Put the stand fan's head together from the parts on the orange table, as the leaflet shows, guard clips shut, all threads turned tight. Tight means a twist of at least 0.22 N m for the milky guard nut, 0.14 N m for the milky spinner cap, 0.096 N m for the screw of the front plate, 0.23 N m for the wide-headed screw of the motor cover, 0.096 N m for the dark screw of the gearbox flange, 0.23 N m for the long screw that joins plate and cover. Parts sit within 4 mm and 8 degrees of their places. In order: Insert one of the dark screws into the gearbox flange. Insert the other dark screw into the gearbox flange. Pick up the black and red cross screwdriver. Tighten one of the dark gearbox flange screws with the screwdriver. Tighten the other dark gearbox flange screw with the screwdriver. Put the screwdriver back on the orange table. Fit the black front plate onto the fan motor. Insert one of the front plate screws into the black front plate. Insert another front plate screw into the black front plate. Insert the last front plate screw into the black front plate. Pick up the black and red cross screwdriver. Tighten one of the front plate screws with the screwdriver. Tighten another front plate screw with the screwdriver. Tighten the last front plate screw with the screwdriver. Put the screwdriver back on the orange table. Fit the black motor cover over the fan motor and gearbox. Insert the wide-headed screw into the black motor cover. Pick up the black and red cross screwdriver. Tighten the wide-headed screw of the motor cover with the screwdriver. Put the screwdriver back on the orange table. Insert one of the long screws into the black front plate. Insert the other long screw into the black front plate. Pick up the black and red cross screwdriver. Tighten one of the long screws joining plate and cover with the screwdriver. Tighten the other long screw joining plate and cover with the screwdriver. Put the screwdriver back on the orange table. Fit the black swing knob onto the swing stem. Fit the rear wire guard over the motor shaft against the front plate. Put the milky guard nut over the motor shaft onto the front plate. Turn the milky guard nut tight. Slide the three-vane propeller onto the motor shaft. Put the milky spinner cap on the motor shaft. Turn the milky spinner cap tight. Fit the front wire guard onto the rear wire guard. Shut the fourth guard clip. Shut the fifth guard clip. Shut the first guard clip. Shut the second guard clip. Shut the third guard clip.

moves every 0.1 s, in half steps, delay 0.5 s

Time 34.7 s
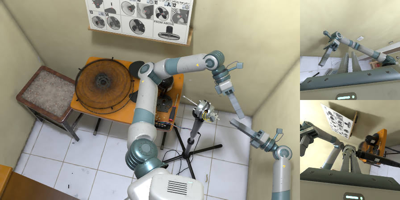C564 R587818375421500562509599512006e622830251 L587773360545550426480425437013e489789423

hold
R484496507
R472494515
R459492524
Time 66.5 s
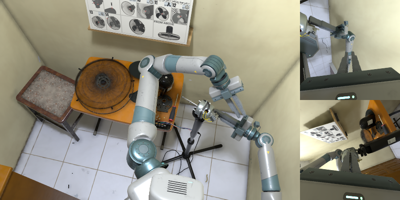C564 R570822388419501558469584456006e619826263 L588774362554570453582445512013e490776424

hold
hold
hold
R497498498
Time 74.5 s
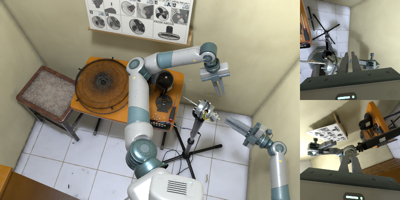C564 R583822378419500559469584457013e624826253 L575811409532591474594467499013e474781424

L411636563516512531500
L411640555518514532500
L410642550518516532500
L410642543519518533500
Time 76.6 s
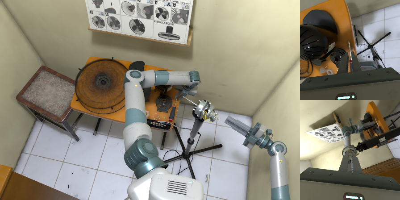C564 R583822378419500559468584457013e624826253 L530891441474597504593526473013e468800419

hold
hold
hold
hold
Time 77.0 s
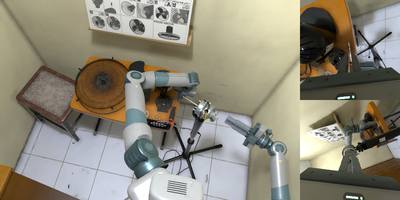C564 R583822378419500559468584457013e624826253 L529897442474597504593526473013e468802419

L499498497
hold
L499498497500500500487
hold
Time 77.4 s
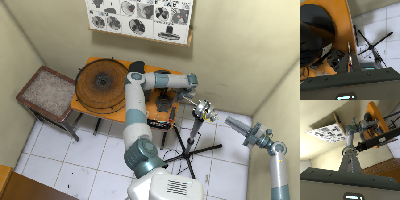C564 R583822378419500559469584457013e624826253 L528900442474597504593526473013e469803418

hold
hold
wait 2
L501468498
L504440498
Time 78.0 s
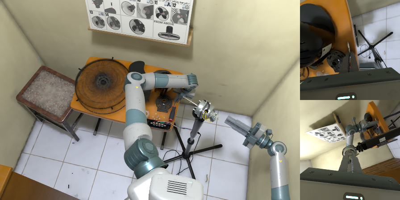C564 R583822378419500559468584457013e624826253 L528900442474597504593526473004e469803418

L506414499
L505404496
L504402498
L504406498
L502432497
L500460496
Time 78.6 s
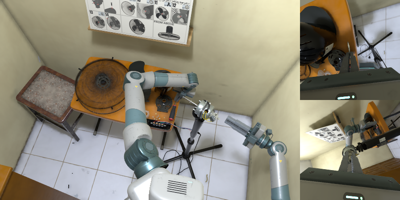C564 R583822378419500559468584457013e624826253 L528894442475597504593525472004e467800419

hold
hold
hold
hold
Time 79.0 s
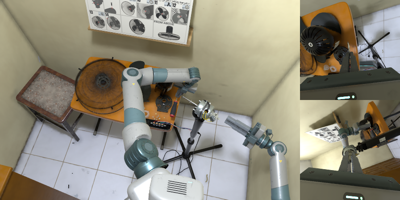C564 R583822378419500559468584457013e624826253 L529880442475597504593525473004e465795421

R497464479529506492510 L477460465486482500500
R494432461556514486520 L457422433468464502500
R493404444580520477500 L440388404457448501500
R491390435591524472510 L435372389450444504500
R491384431595528465500 L438366384450444509500
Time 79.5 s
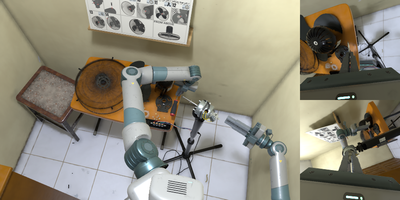C564 R583822378419500559468584457013e624826253 L529878442474597504593526473004e465794421

R490382430595532461506 L444364382448444512500
R488382429593538457500 L450362379447444517500
R484380427591542456503 L459358377448444519500
R481380425590546455500e436562481 L473356377448444527500
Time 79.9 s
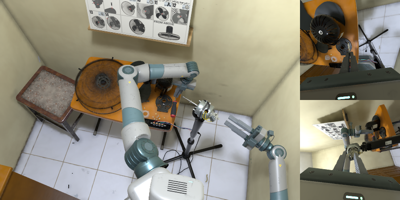C564 R582812373423489563474595484043e621834245 L523867432475596485596523487004e456788421

R477380424588548454500 L487356381448444531500
R474382425588550454500 L502360388446444537500
R475388430581550456500 L514364395445446543500
R483418447560538469500 L526366405446452549500
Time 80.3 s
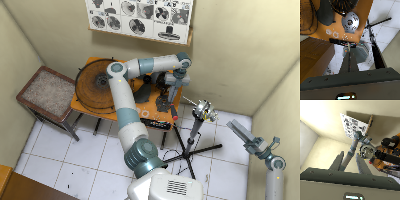C564 R581794362430473566498593536052e614843238 L514847414479586453595528510004e446779419

R490452468 L535368413444458555500e521502508
L543372423446464560500e533510511
L549374434445470565500
L552376443446480568500
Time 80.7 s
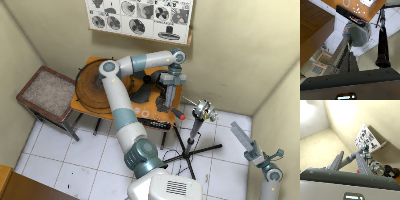C564 R577775351439458567533563570052e604852236 L512825396485567427583548527004e442775418

R498496496502500501500 L552378450447488570500
L554380458450498573500
L557382465452506574500
L557384472453514575500
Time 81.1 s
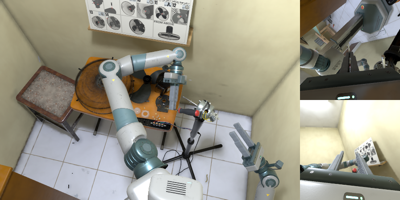C564 R575768346443451566549544575052e601854237 L518805383488539409558578526004e445776419

L559386478455520576500
L560388483457528577500e591518512
L562390487460534576500
L564392493462542575500
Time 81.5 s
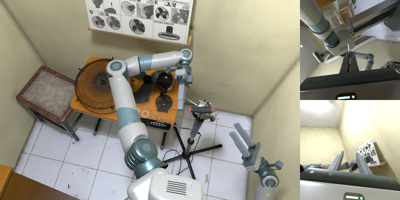C564 R575767346443450565549544576052e600855237 L526787376486507401522597504004e455781421

L564394495466548573500
L565394498467552571500
L564400500469552568500
L548426499478540550500
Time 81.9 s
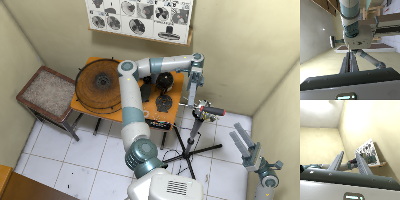C564 R575767346443450565549544576052e600855237 L537767372477472407474594478004e468784423

hold
hold
hold
hold
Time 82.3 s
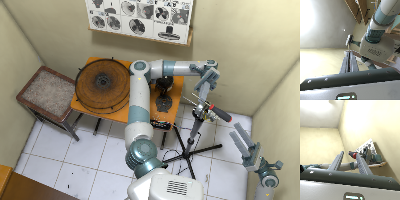C564 R575767346443450565549544576052e600855237 L546753372470449419439575475004e482786424

hold
R486486510 L499498497500500500500
R472472522
R460462534503498499500
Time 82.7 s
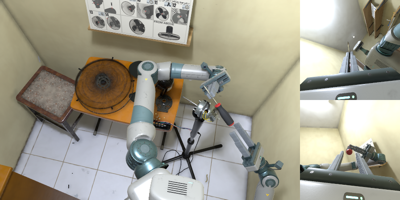C564 R575767346443450565549544576052e600855237 L551746372469439427424562480004e486786423

R455458538
R456458541
R456458541
R457460542
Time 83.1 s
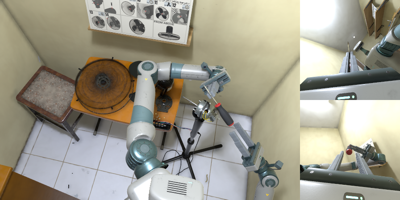C564 R574767347443450565549544576052e601854239 L551746372470438427424561480004e486786423

R456460543 L499496494
R455460545
R457460542
R468472529
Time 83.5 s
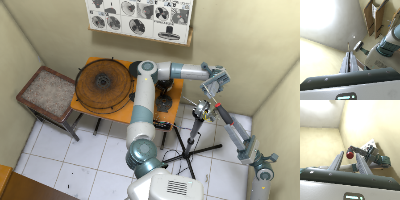C564 R568761354442450564548543577052e602850248 L551746373470438427424561480004e486786424

hold
hold
hold
hold
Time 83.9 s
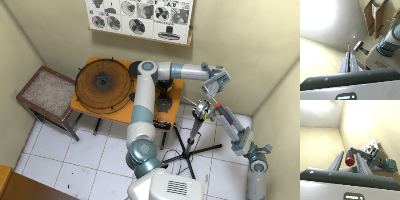C564 R561755361442450564548543577052e604845256 L551746373470438427424561480004e486786424

hold
R499498497500500500460
R499498497500500500460
R499498497500500500460
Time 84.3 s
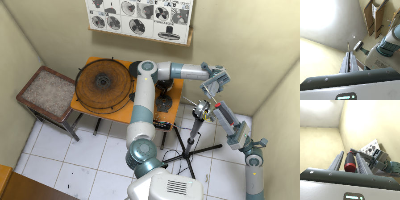C564 R558752364442450564548543577052e604843259 L551746372470438427424561480004e486786424

R500498496500500500490
R499498494500500500490
R498498496500500500490
hold
hold
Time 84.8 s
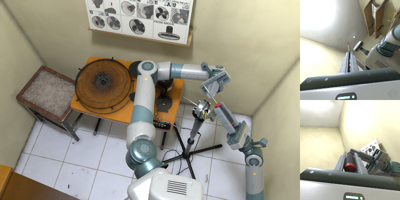C564 R558752364442450564548543576029e604843259 L551746373470438427424561480004e486786424

hold
hold
L499498497500500500518
hold
R500496496
R500496496
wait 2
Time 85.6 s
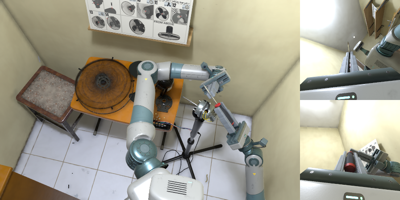C564 R558752364442450565548543576029e605843258 L551746373470438427424561480009e486786424

L509518520
L517538541503498499500
L520558550513490494500
L517566544527480491500e509494501
L508562524540472485500
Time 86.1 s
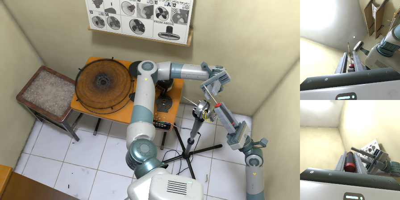C564 R558752364442450565548543576029e605843258 L551746373470438427424561480022e486786424

R503500495503502495500 L500556507549466481500
R529520487516512470500 L496552495554464477500
R561544482533526440500 L493550493558466475500
R585566477546534418500 L494552494560470472500
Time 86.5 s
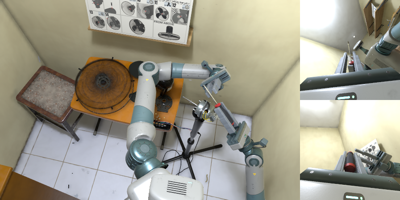C564 R558752364442450565548543576029e605843258 L553752379471441425425563480022e488787423

R594578478555534407500 L492552497562474468500
R591586483558530404500 L490552501562478465500
R585592492560526403500 L487554506563482464503
R579598502559522402500 L485554509564488462500
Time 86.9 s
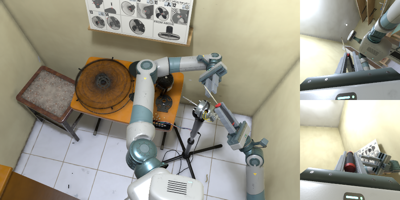C564 R560754364441452565554536576029e605844257 L554761381481465408435575485022e482782424

R574602511559516402500 L483554513565494460500
R569608517559510402500 L483554515566500459500
R566612522558506404500 L481554519568506460500
R557616522554500413500 L479552522568512460500e475470499
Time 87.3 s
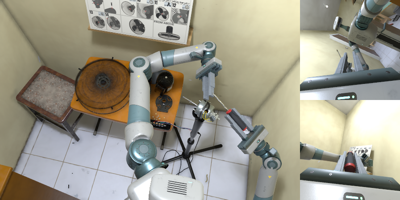C564 R575766361432465564572483567029e606844254 L553770381492499400450587503024e475776425

R548618521546498427500 L477550526567518461500e476470497
R532614513532498449500 L475550529567524461500
R517606506 L475548532567528464500
R504602500 L474546534568534467500
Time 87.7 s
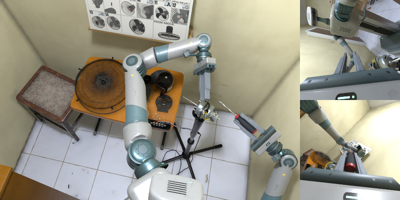C564 R587783363423483562554430547029e610840256 L550779383499534406470589533025e469772425

R501594498 L472544537566538470500
R499566497 L471542539565542475500
R499538497 L470540540565546479500
R498512496 L469538542564550484500
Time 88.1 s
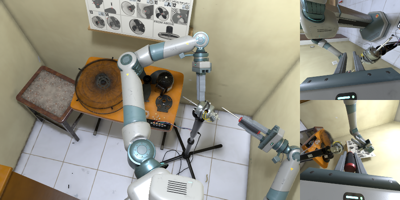C564 R594801367419498559523407527029e611838257 L546787387502565424493576565025e465768424

L469536542565554486500
L469544542563554490500
L470554540558552494500
L478570528544538497500
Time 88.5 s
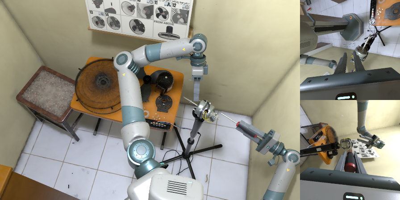C564 R595815367420499559520405526029e609841256 L542795394501588452519547586025e462766424

L485578517526524500500
L492562505
hold
hold
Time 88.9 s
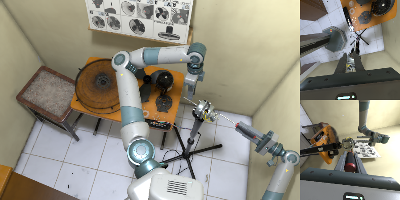C564 R594816367420500559520405526029e609842256 L538802401500599485547514587025e459766423

hold
hold
hold
L501514498
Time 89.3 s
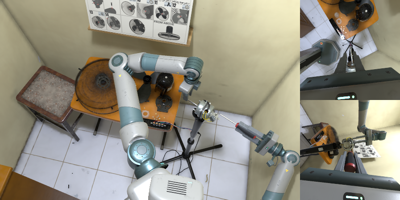C564 R594816367420500559520405526029e609842256 L535813404499600500559501581025e456768423

L503530499501500498500
L503544502
L503546502
L502534501
hold
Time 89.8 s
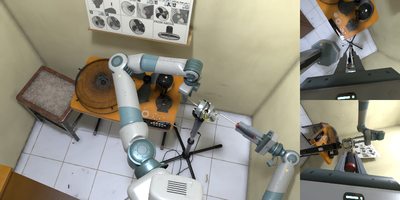C564 R594816367420500559520405526029e609842256 L535814404499600500559501581025e456768423

hold
hold
hold
L499498497500500500475
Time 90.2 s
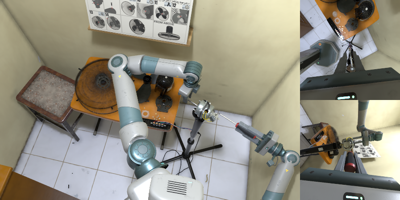C564 R594816367420500559520405526029e609842256 L536820404500600500559500581025e455770422

hold
hold
hold
hold
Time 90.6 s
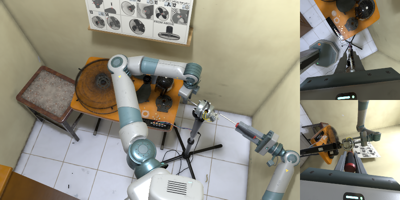C564 R594816367420500559520405526029e609842256 L536822405500600500559500581025e455771422

hold
R497500501526498481500
R496504502550498461500
R497506505571498447500e482502524
R497506505574500445500
R495504504557500458500
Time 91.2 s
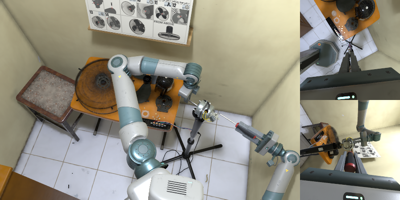C564 R594816367420500559520405526029e609842256 L536822405500600500559500581007e455771422

hold
hold
hold
hold
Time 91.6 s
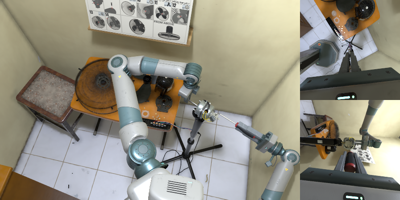C564 R594817368419500559497400496029e607842258 L536822405500600500559500581007e455771422

hold
R490498501
R481498504
R480498506
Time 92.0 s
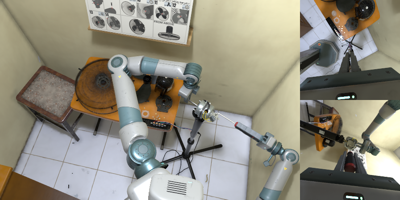C564 R594818369419500559486403482029e606842259 L536822405500600500559500581007e455771422

hold
hold
hold
hold
hold
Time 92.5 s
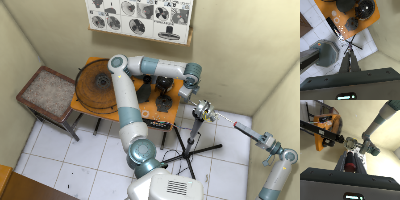C564 R592818369419500559486403481029e605843259 L536822405500600500559500581007e455771422

R501498498
hold
hold
hold
R498496499
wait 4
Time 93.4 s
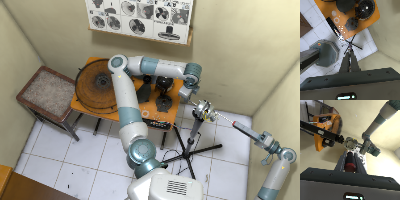C564 R591818370419500559486403482029e604843260 L536822405500600500559500581007e455771422

hold
R498498496
hold
hold
hold
R500498496
R502496497
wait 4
R497498498
R496498500
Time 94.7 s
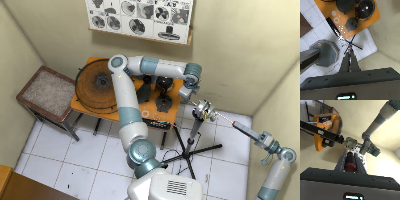C564 R591817370419500559486403482029e604843260 L536822405500600500559500581007e455771422

R492498502
R488496504
hold
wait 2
R492498502
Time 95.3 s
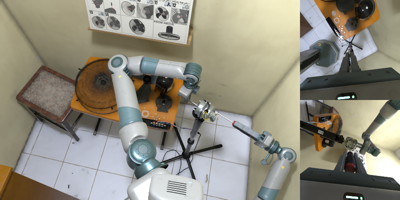C564 R591817370419500559486403482029e604843260 L536822405500600500559500581007e455771422

R493498500494500506500
R494496499464500527500
R494496499430500551500
R494494499404500570500
R494494499391500580500
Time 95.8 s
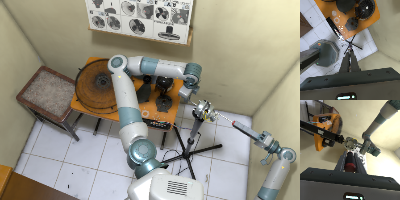C564 R591817370419501559486403482029e604843260 L536822405500600500559500581007e454771422

R497494498384500583500e519488493
R496494500383500585500
R496494500382500587500
R497494501382500587500
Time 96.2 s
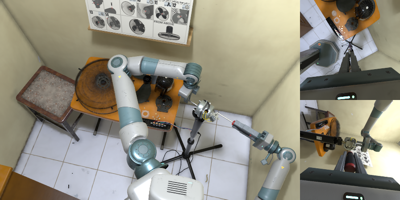C564 R590817370419500559507401510029e606842259 L536822405500600500559500581007e455771422

R497494501380500586500
R497494501380500586500
R497494501380500586500
R497494501382500587500
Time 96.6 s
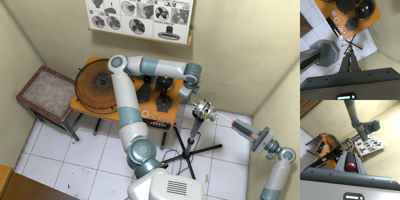C564 R590817370419500559546438563029e609841257 L536822405500600500559500581007e455771422

R497496501382500587500
R499496502383500585500
R499496502383500585500
R497496501382500584500e525476494
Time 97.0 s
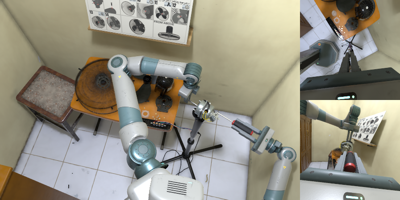C564 R591816371419501559558512580029e613838255 L536822405500600500559500581007e455771422

R497496501380502586500 Le503492502
R497496501380502586500
R497498501382502587500
R497498501383500585500
